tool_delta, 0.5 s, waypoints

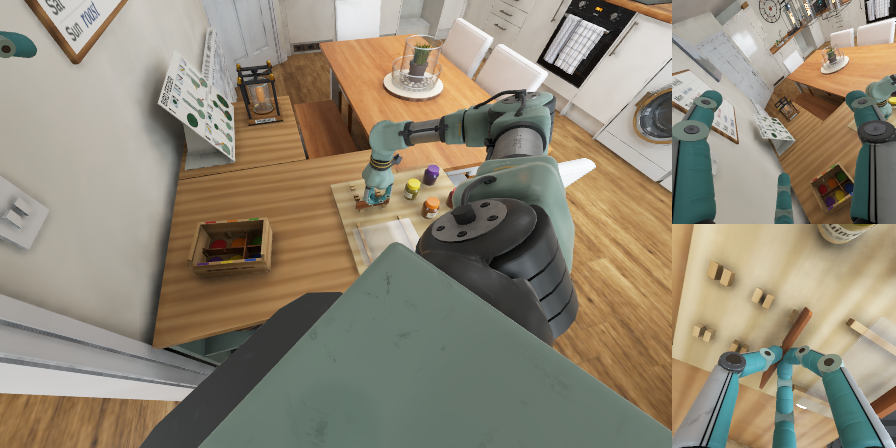R 124 628 552, 0 100 0, 24 0 -97, 0, tips 0 -10 145, 5 4 144, -6 4 144. L -234 23 271, 10 25 96, 99 6 -12, 142, tips 0 82 147, 71 -41 147, -71 -41 147. Base. Head -47 54. Camera 682, 0 81 59, 100 0 0

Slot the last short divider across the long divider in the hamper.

R500500463500500500509t500517489i481488486m518488486 L500500500 B500500500 E501500
